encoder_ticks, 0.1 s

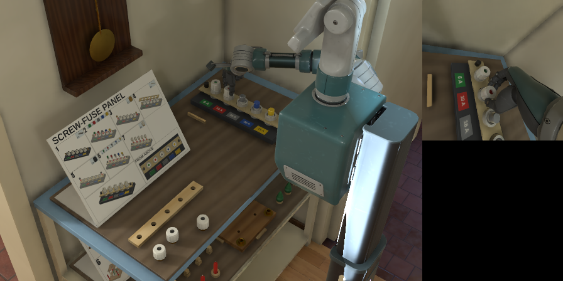R joints 42 55 -53 88 29 -71 74, 592 -377 96, 0 0 -100, 76 -65 0, 26, tips 15 26 124, 24 68 125, 6 66 124, -10 43 56, -22 41 51. Torso joints 759. Base. Camera -353 931 1309, 46 -58 -67, -79 -62 0
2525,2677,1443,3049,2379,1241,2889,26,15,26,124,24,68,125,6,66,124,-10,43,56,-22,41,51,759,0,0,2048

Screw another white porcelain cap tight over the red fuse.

2535,2630,1456,3021,2341,1137,2996,11,20,58,112,22,51,120,6,54,119,-10,42,56,-21,41,51,759,0,0,2048
